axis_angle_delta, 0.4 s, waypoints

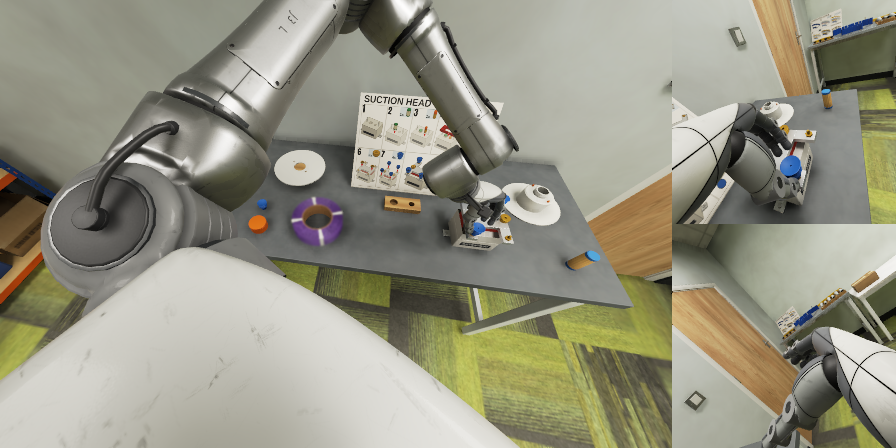R 378 -479 326, 94 30 -17, 31 -95 6, 104, tips 9 -10 133, 25 112 135, 7 113 135, -11 113 131. L 579 -52 144, 1 -31 -95, -91 39 -14, 39, tips 14 -23 134, 25 -79 135, 6 -78 135, -11 -44 69. Base. Head 38 57. Camera 110 41 620, 43 34 -84, 62 -79 0

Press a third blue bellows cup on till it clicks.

right position: 0.0 0.0 0.0; rotation: -1.00 0.02 -0.05 0.1
left position: -1.9 0.0 1.1; rotation: -0.36 -0.93 -0.06 1.4; gripper: 3.9; thumb: 0.0 0.0 0.0; index: 0.0 0.0 0.0; middle: 0.0 -0.1 0.0; ring: 0.0 0.0 0.1
base: 0.0 0.0 0.0
head: -0.1 0.0
